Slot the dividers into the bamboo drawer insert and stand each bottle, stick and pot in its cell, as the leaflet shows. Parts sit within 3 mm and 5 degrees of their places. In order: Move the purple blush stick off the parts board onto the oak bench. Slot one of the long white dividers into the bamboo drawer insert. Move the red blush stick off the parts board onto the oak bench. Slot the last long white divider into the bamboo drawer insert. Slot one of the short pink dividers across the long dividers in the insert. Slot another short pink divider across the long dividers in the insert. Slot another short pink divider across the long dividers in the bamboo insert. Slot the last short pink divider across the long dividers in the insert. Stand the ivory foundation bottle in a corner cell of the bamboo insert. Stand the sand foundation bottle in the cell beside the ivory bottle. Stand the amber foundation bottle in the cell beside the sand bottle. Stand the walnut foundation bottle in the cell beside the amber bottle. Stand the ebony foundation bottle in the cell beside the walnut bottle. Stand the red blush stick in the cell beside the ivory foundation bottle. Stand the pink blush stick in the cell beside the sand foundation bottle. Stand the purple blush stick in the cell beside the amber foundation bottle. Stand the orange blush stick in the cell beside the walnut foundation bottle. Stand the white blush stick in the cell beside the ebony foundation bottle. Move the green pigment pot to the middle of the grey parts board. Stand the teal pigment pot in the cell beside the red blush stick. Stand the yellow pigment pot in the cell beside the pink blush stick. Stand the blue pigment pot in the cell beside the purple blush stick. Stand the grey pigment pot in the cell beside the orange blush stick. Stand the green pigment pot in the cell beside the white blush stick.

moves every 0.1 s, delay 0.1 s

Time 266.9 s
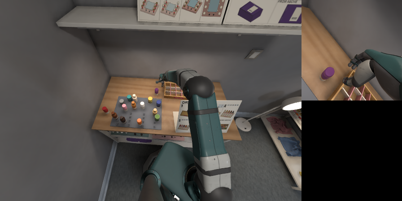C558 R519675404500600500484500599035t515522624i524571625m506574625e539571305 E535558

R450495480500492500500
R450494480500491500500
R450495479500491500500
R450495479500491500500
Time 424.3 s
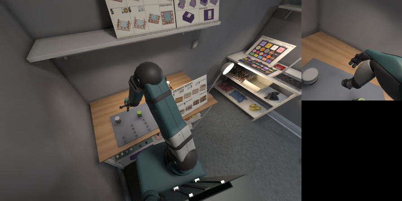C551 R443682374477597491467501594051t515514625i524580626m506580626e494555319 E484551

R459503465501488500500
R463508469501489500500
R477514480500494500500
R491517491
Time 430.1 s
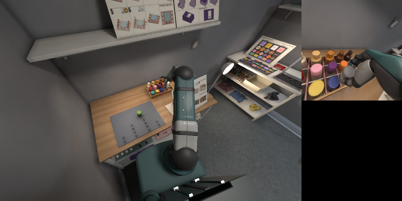C551 R537680452477597509538501592036t515520624i524571625m507571625e536578348 E484551

R504516501
R501509499
hold
R500501500500500500500
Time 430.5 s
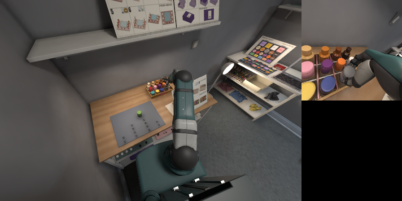C551 R540687454478597510539500592036t515520624i524571625m507571625e538584351 E484551

hold
hold
R500506500498501501500
R500513501497501501500
R500520501
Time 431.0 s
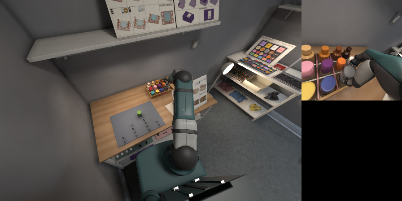C551 R540688454477597509540501592036t515520624i524571625m507571625e538585351 E484551

R500523500
R500520499
R501513500t502514497m499493498
R501505500500500500500
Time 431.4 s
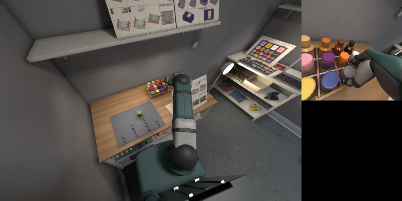C551 R540697454477597507540503592036t515520624i524571625m507571625e538592353 E484551

hold
R500500500
hold
Rt501511498i499494499m500495499
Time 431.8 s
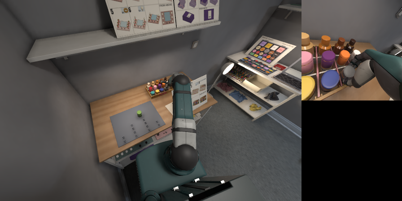C551 R540699454477597507540503592036t516520624i524571625m506571625e538593354 E484551

Rt500504500i500498500m500498500
Rt500499500i500501500m500501500
Rt500497500i500503500m500503500
Rt500496500i500505500m500505500
Rt500494500i500508500m500508500
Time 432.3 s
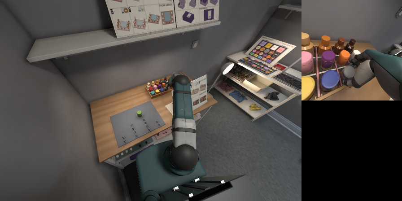C551 R540699454477597507540503592039t515518624i524572626m506573625e538593354 E484551

Rt500496500i500506500m500506500
Rt500499500
hold
hold
R500498500
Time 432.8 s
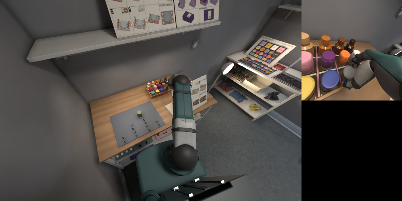C551 R540699454477597507540503592051t515514624i524580626m506580626e538593354 E484551

R499487499
R497477496500499500500
R486475484500497499500
R475479471499495499500
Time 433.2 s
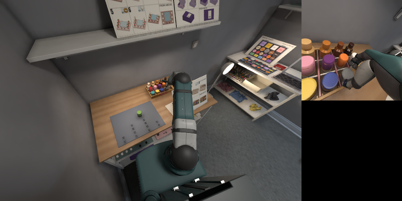C551 R539692452477597507539503592051t515514624i524580626m506580626e538588352 E484551

R467486463499494499500
R463493459500493499500
R463496458500492499500
R462496458499491499500
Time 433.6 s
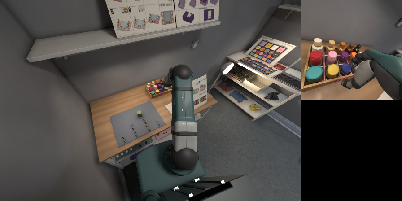C551 R525687436478597505530502595051t515514624i524580626m506580626e532573346 E484551

R461496458499491499500
R462497459500491499500
R462497458500490499500
R461496458499490499500
